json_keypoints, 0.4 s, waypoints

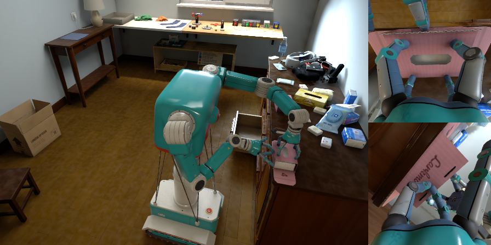R 461 19 55, 94 20 -28, 29 -1 96, 0, tips 0 -5 122, 98 0 106, 0 5 122, -94 0 110. L 534 29 75, -1 0 -100, -71 70 1, 100, tips 0 57 123, 57 0 123, 0 -57 123, -58 0 123. Base. Camera 299 -1032 924, -24 78 -58, 96 29 0
{"right": {"points": [348.6, -4.1, 88.1, 458.6, 19.5, 45.0, 464.3, 19.3, 64.2], "thumb": [0.0, -5.3, 122.1], "index": [98.4, 0.0, 106.5], "middle": [0.0, 5.5, 121.8], "ring": [-94.4, 0.0, 109.9]}, "left": {"points": [534.9, 28.8, 195.3, 491.0, 70.9, 75.6, 577.0, -13.5, 75.0], "thumb": [0.0, 57.2, 123.0], "index": [56.7, 0.0, 122.8], "middle": [0.0, -56.7, 122.7], "ring": [-57.7, 0.0, 123.5]}, "base": [0.0, 0.0, 0.000]}

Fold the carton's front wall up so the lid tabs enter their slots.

{"right": {"points": [334.8, -5.2, 88.5, 444.7, 18.4, 45.3, 450.5, 18.2, 64.5], "thumb": [0.0, -3.7, 121.4], "index": [99.0, 0.0, 105.8], "middle": [0.0, 3.5, 120.8], "ring": [-93.9, 0.0, 109.5]}, "left": {"points": [535.1, 29.7, 193.0, 490.5, 71.3, 73.4, 576.3, -13.0, 72.6], "thumb": [0.0, 57.3, 122.9], "index": [57.0, 0.0, 122.9], "middle": [0.0, -56.8, 122.6], "ring": [-56.3, 0.0, 124.1]}}
